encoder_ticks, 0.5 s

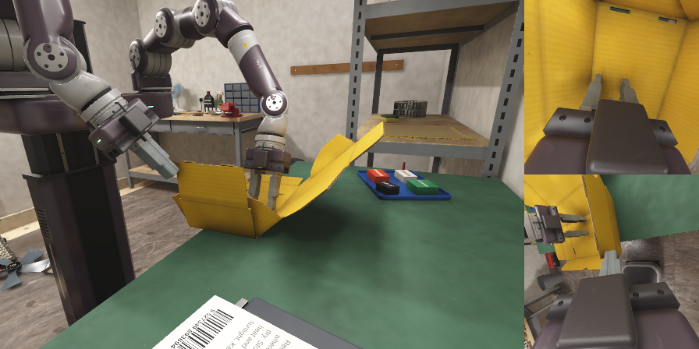R joints 12 33 17 126 -63 -34 55, 432 -156 992, 41 42 -81, 5 -90 -44, 0. L joints -11 66 10 72 -140 -33 69, 533 14 879, 1 -36 -93, -100 -4 0, 35. Torso joints 808. Base. Camera 796 -506 1126, -43 85 -29, 90 44 -2
2189,2427,2237,3477,1329,1661,2678,0,1919,2800,2167,2864,453,1672,2837,35,808,0,0,2048

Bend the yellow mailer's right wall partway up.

2390,2558,2242,3380,1171,1582,2648,0,1920,2813,2169,2856,458,1672,2830,36,808,0,0,2048
